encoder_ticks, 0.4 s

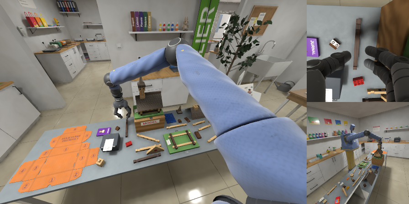R joints 104 5 -120 84 -66 16 -99, 813 83 143, 0 -4 -100, -4 -100 4, 28, tips 0 -26 177, 15 24 178, -15 24 178. Torso joints 688. Base. Camera 143 -22 777, 77 -18 -61, -22 -97 0
3234,2105,686,3002,1302,2235,917,28,0,-26,177,15,24,178,-15,24,178,688,0,0,2048

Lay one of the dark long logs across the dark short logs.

3221,2101,679,2987,1307,2230,914,27,0,-26,176,15,24,178,-15,25,178,688,0,0,2048
